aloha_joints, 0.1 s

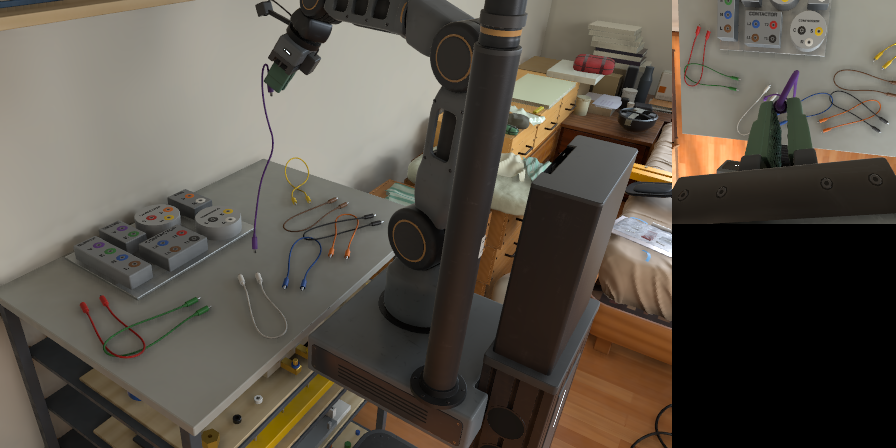R joints 15 -13 105 17 60 -34, 452 -51 440, 52 13 -85, 25 -97 0, 10. Torso joints 518. Base. Camera -283 806 772, 48 -72 -50, -82 -58 4
[0.254, -0.221, 1.830, 0.302, 1.051, -0.593, 0.11, 0.518, 0.000, 0.000, 0.000]

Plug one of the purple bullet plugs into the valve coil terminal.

[0.254, -0.222, 1.830, 0.303, 1.050, -0.594, 0.00, 0.518, 0.000, 0.000, 0.000]
